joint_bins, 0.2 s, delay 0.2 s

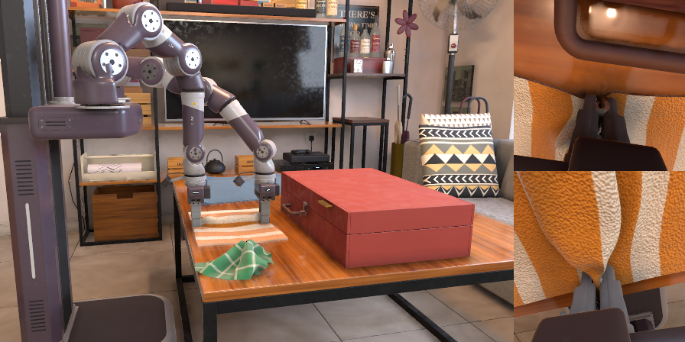R joints -34 47 62 70 32 0 6, 303 -27 16, 1 0 -100, -8 -100 0, 8. L joints -27 93 6 39 -1 41 24, 521 -41 17, 0 1 -100, -6 -100 -1, 9. Torso joints 619. Base. Camera 169 -1345 423, 24 95 -18, 97 -24 0

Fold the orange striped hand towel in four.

128 127 128 129 128 128 128 2 128 126 129 129 128 127 128 11 128 128 128 128
